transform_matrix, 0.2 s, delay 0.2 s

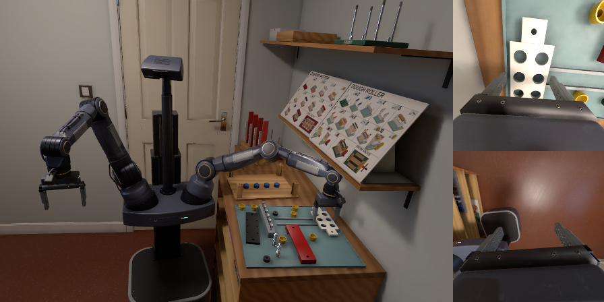R 363 -399 181, 0 0 -100, 0 -100 0, 110. L 444 673 33, 0 0 -100, -20 -98 0, 92. Base. Camera 1354 -120 772, -89 28 -37, 28 96 7
right matrix: 1.000 -0.001 -0.002 0.363 -0.001 -1.000 0.000 -0.399 -0.002 0.000 -1.000 0.181; gripper: 0.110
left matrix: 0.980 -0.199 0.002 0.444 -0.199 -0.980 0.003 0.673 0.002 -0.003 -1.000 0.033; gripper: 0.092
base: 0.000 0.000 0.000

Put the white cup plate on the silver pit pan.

right matrix: 1.000 -0.001 0.000 0.363 -0.001 -1.000 0.000 -0.399 0.000 0.000 -1.000 0.181
left matrix: 0.980 -0.199 0.003 0.444 -0.199 -0.980 0.003 0.673 0.002 -0.003 -1.000 0.026; gripper: 0.068
